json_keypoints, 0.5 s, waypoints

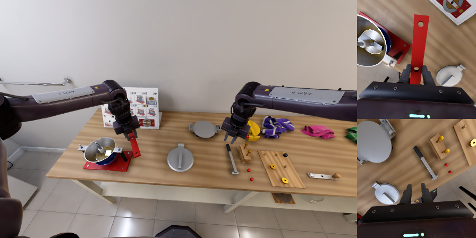R 540 -224 200, 0 0 -100, -50 -87 0, 24. L 531 284 189, 0 0 -100, 50 -87 0, 30. Base. Head 4 45. Camera 140 7 734, 70 5 -71, 7 -100 0
{"right": {"points": [541.0, -224.0, 320.4, 551.4, -204.6, 200.4, 529.5, -242.8, 200.4]}, "left": {"points": [530.3, 284.4, 308.9, 543.2, 262.7, 189.0, 518.2, 305.8, 188.8]}, "base": [0.0, 0.0, 0.000], "head": [0.074, 0.781]}

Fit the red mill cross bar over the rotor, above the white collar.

{"right": {"points": [540.8, -224.4, 320.5, 551.2, -205.2, 200.5, 529.3, -243.4, 200.5]}, "left": {"points": [509.2, 361.2, 350.2, 517.7, 355.8, 230.2, 501.2, 367.2, 230.2]}, "base": [0.1, -0.3, -0.001]}
